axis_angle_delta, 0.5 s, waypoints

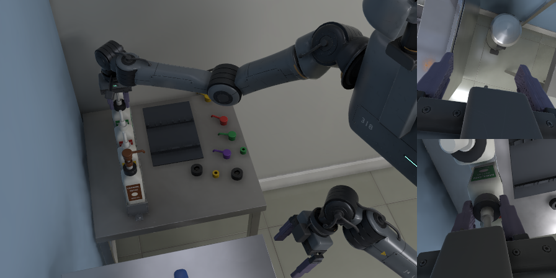R 418 -742 969, -1 0 -100, -90 44 1, 39. L 349 -3 1034, 47 -15 -87, -30 -96 0, 94. Base. Camera 864 371 2243, -36 -51 -78, -81 58 0

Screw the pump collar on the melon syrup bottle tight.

right position: 0.0 0.0 0.0; rotation: 0.00 -0.01 -1.00 60.5; gripper: 3.1
left position: 0.0 0.0 0.0
base: 0.0 0.0 0.0
